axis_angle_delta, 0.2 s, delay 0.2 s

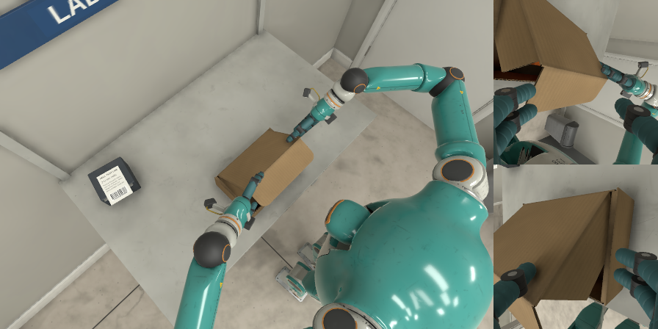R 433 -126 168, 18 64 -74, 12 -76 -63, 81, tips 0 -50 145, 12 48 147, -12 48 147. L 376 127 258, 21 -78 -59, 22 -55 81, 80, tips 0 49 145, 12 -48 147, -12 -48 146. Base. Camera 248 311 996, 25 -28 -93, -71 -71 3

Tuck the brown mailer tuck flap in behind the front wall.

right position: 0.0 0.0 0.0; rotation: -0.49 -0.36 0.79 0.1; gripper: 7.9; thumb: 0.0 0.1 0.0; index: 0.0 -0.1 0.0; middle: 0.0 0.0 0.0
left position: -0.9 -5.0 0.4; rotation: -0.07 0.83 0.56 4.9; gripper: 8.0; thumb: 0.0 0.0 0.0; index: 0.0 0.0 0.0; middle: 0.0 0.0 0.0
base: 0.0 0.0 0.0
